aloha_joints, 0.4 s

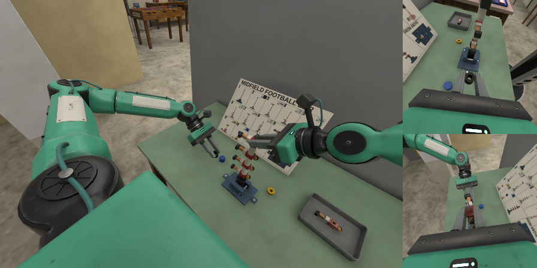R joints 129 14 -124 119 149 -1 147, 451 145 283, 7 81 -59, 100 -8 1, 18. L joints 82 79 -103 113 138 -52 95, 457 285 112, -3 -80 -59, -100 3 0, 23. Torso joints 531. Base. Camera 116 57 607, 54 48 -69, 66 -75 0
[1.437, 1.383, -1.791, 1.976, 2.402, -0.914, 1.658, 0.21, 2.252, 0.245, -2.172, 2.071, 2.607, -0.024, 2.566, 0.16, 0.531, 0.000, 0.000, 0.000]

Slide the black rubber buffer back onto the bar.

[1.595, 1.396, -1.723, 2.081, 2.387, -0.982, 1.898, 0.18, 2.247, 0.246, -2.176, 2.073, 2.604, -0.020, 2.563, 0.32, 0.532, 0.000, 0.000, 0.000]
